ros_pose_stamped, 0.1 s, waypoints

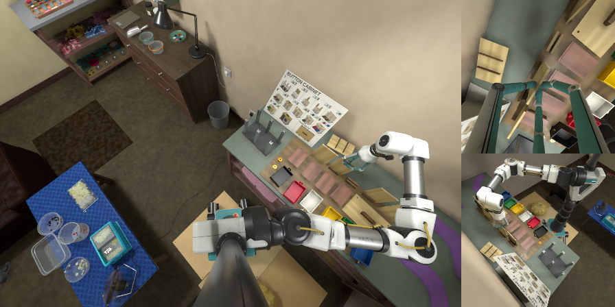R 293 -680 151, 2 -1 -100, -64 77 -2, 1, tips 0 -10 198, 5 4 198, -3 4 199. Base. Camera 70 -29 1054, 36 -2 -93, -9 -100 -1
pose: {position: {x: 0.2926, y: -0.6805, z: 0.1514}, orientation: {x: -0.337, y: 0.941, z: -0.010, w: 0.006}}
gripper: {position: 0.0009}
thumb: {thumb_x: 0.0000, thumb_y: -0.0096, thumb_z: 0.1984}
index: {index_x: 0.0051, index_y: 0.0040, index_z: 0.1978}
middle: {middle_x: -0.0026, middle_y: 0.0036, middle_z: 0.1987}
base: {forward: 0.0000, left: 0.0000, turn_left: 0.000}

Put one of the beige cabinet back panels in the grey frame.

pose: {position: {x: 0.2924, y: -0.6807, z: 0.1518}, orientation: {x: -0.337, y: 0.941, z: -0.009, w: 0.005}}
gripper: {position: 0.0177}
thumb: {thumb_x: 0.0000, thumb_y: 0.0084, thumb_z: 0.1917}
index: {index_x: -0.0148, index_y: -0.0084, index_z: 0.1877}
middle: {middle_x: 0.0154, middle_y: -0.0133, middle_z: 0.1877}
base: {forward: 0.0004, left: -0.0005, turn_left: 0.000}
